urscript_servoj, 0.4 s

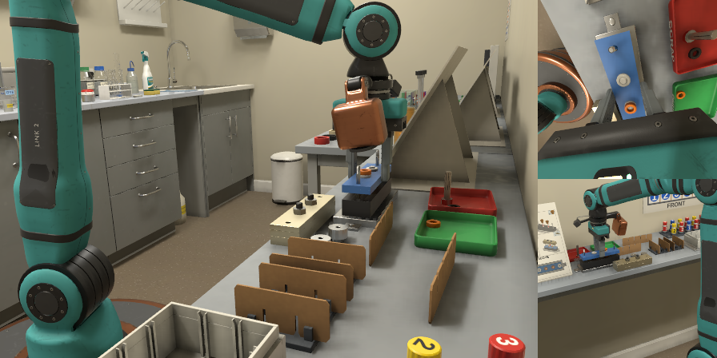R joints -40 0 110 0 70 107, 504 369 64, 0 0 -100, 92 38 0, 43. Camera 952 -253 244, -73 65 -24, 67 74 -4
servoj([-0.6951, -0.0038, 1.9237, 0.0007, 1.2181, 1.8738])
rq_move(154)

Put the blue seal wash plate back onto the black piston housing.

servoj([-0.6948, -0.0004, 1.9324, 0.0004, 1.2064, 1.8736])
rq_move(176)
